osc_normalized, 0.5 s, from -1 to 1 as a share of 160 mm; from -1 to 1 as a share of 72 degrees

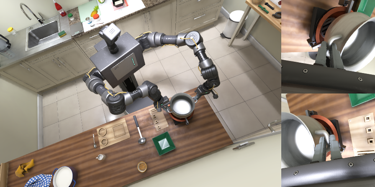R 562 50 276, 47 15 -87, -30 -90 -32, 11. L 635 271 275, -7 -46 -89, -24 -86 46, 10. Base. Camera 829 -171 1348, -43 12 -89, 60 78 -18

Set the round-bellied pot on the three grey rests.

[0.002, -0.002, -0.023, 0.001, 0.002, -0.001, 0.54, -0.005, -0.002, -0.024, 0.001, 0.000, -0.005, 0.53, 0.000, 0.000, 0.000]
